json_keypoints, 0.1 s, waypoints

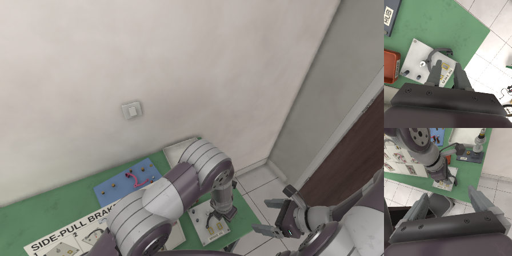R 266 -234 256, 36 55 -75, 79 -61 -7, 94. L 330 -133 88, 9 -17 -98, -69 -72 6, 32. Base. Camera 23 -1 893, 72 1 -70, 1 -100 0
{"right": {"points": [222.8, -300.2, 346.0, 220.9, -199.1, 259.9, 310.6, -268.9, 251.4]}, "left": {"points": [319.1, -112.8, 205.9, 311.7, -152.2, 89.9, 347.7, -114.8, 86.5]}, "base": [0.0, 0.0, 0.000]}

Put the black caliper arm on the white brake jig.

{"right": {"points": [223.3, -299.8, 346.1, 221.3, -198.8, 259.9, 311.1, -268.5, 251.5]}, "left": {"points": [322.2, -119.6, 204.0, 327.8, -168.0, 91.2, 356.7, -125.1, 86.2]}, "base": [0.2, -0.4, 0.000]}
